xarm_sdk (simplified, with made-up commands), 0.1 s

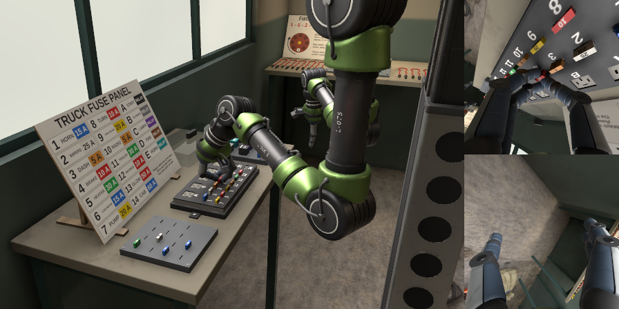R 299 -581 2, 34 -52 -78, 55 -57 61, 126, tips 0 -75 146, 12 74 147, -12 74 147. L 416 4 48, 8 -44 -90, 78 59 -22, 0, tips 0 7 144, 12 -10 145, -12 -2 144. Base. Camera 12 938 572, 33 -85 -41, -93 -36 0
right.set_servo_cartesian([299.3, -580.9, 1.7, 142.0, 5.6, 39.9])
right.set_gripper_position(850)
right.move_thumb(0.0, -74.9, 145.6)
right.move_index(11.5, 73.7, 146.7)
right.move_middle(-11.5, 73.7, 146.7)
left.set_servo_cartesian([416.4, 3.6, 48.1, -166.3, 22.9, 132.3])
left.set_gripper_position(0)
left.move_thumb(0.0, 7.3, 143.8)
left.move_index(11.5, -10.1, 145.1)
left.move_middle(-11.5, -2.0, 144.4)
base.move(0.0, 0.0, 0.0)

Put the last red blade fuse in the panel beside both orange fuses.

right.set_servo_cartesian([299.2, -581.0, 1.7, 141.9, 5.6, 39.9])
right.move_index(11.5, 73.6, 146.8)
right.move_middle(-11.5, 73.6, 146.8)
left.set_servo_cartesian([415.8, 3.2, 52.7, -168.6, 25.0, 131.4])
left.set_gripper_position(62)
left.move_thumb(0.0, 13.3, 144.4)
left.move_index(11.5, -16.8, 145.7)
left.move_middle(-11.5, -11.6, 145.0)
